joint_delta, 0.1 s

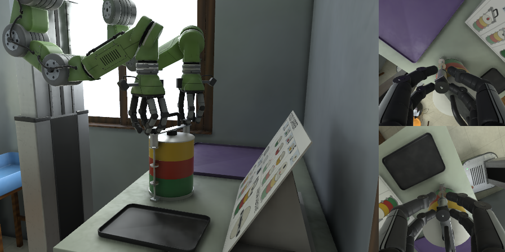R joints -1 -24 71 67 116 152 -45, 454 -191 223, 0 0 -100, -95 31 0, 16, tips 19 -17 145, 18 15 144, -18 21 147, -18 -19 146. L joints -25 -5 73 39 130 135 -69, 496 5 224, 0 0 -100, 72 -69 0, 16, tips 18 17 146, 18 -15 145, -18 -20 146, -18 20 146. Torso joints 837. Base. Camera 878 -874 384, -40 90 -19, 91 40 1

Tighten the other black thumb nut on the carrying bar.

R499502499500494505513512t500494501i500508502m500501500r500496501 L499501504493501498472512t500506501i500492501m500497500r500502500 B500500500
